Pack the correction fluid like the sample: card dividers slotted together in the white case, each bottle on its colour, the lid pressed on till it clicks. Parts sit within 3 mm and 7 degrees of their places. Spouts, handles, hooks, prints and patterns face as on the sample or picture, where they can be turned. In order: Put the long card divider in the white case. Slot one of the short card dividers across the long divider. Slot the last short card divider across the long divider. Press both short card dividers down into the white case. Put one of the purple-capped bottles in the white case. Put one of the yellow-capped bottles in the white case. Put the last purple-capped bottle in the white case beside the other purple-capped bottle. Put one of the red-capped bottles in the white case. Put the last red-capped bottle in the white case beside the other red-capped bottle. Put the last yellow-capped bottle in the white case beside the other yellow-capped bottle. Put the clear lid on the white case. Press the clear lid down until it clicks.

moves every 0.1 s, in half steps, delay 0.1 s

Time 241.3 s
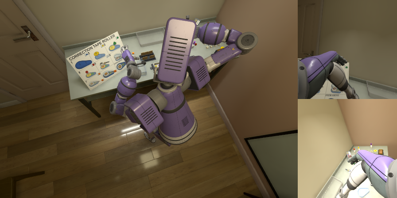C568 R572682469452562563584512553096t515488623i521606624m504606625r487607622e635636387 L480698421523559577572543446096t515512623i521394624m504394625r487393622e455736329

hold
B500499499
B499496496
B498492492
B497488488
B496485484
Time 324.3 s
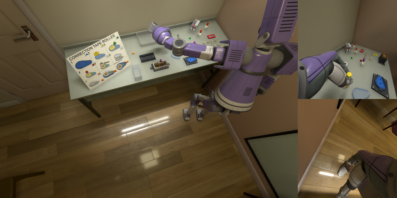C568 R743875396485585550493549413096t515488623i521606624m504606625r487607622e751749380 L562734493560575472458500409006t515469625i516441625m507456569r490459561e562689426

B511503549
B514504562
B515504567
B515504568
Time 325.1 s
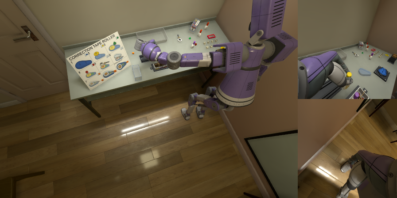C568 R732875425470585542521549416096t515488623i521606624m504606625r487607622e745749412 L529734459566575493489500401006t515469625i516441625m507456569r490459561e551689396

hold
hold
hold
hold
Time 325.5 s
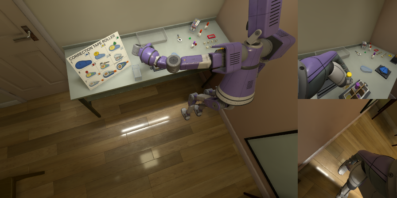C568 R729875430468586540526549417096t515488623i521606624m504606625r487607622e743749418 L525734453566575497494500400006t515469625i516441625m507456569r490459561e550689391

hold
hold
L504512497
L506528494
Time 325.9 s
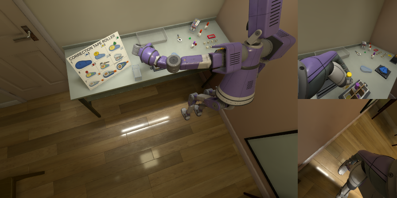C568 R729875430468585541526549417096t515488623i521606624m504606625r487607622e743749417 L525734453566575496494500400006t515469625i516441625m507456569r490459561e550689392

L507542492
L507548492499500502500
L508544493
L507534495
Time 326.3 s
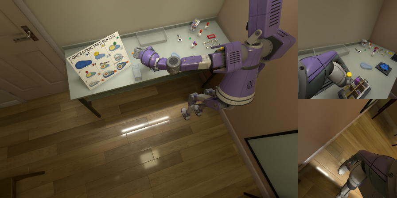C568 R729875430468585541526549417096t515488623i521606624m504606625r487607622e743749417 L527743451565575496494500400006t515469625i516441625m507456569r490459561e550692391

L504522497
L501512498
hold
hold
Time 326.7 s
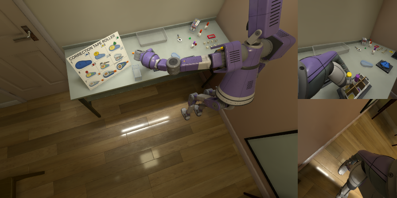C568 R729875430468585541526549417096t515488623i521606624m504606625r487607622e743749417 L528747451565576496494500400006t515469625i516441625m507456569r490459561e551694390

hold
L505502498
L511506497
L513508493498498499500
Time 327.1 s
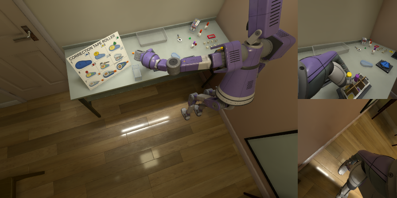C568 R729875430468585541526549417096t515488623i521606624m504606625r487607622e743749417 L528748451565576496494500400006t515469625i516441625m507456569r490459561e551693390

L513506493
L509504496
L504502497
L503504499
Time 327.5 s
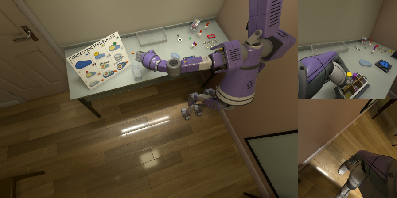C568 R729875430468585541526549417096t515488623i521606624m504606625r487607622e743749417 L531749450566575496495499400006t515469625i516441625m507456569r490459561e551692386

L500506500
L500508500
L500508500
L500508500
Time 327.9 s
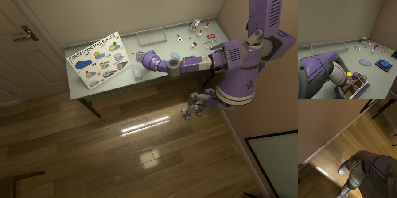C568 R729875430468585541526549417096t515488623i521606624m504606625r487607622e743749417 L531750450566575496495499400006t515469625i516441625m507456569r490459561e551692386

L500506500
L500504500
hold
hold
